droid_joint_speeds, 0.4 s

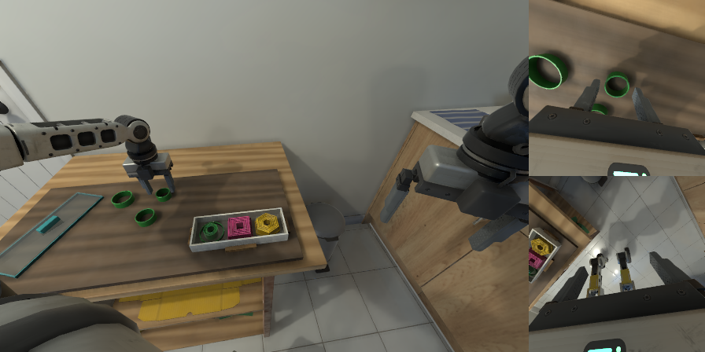R joints 97 40 -82 115 -80 99 -104, 377 -129 1039, 0 0 -100, 0 -100 0, 110. L joints 80 81 -98 85 90 -72 36, 390 512 854, 0 0 -100, 52 -85 0, 59. Torso joints 411. Base. Camera 117 34 1292, 69 30 -66, 40 -92 0

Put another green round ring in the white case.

[0.00, 0.00, 0.00, 0.00, 0.00, 0.00, 0.00, 0.00, -0.08, -0.03, -0.03, -0.04, 0.00, 0.11, 0.00, 0.47, 0.000, 0.000, 0.000, 0.000]
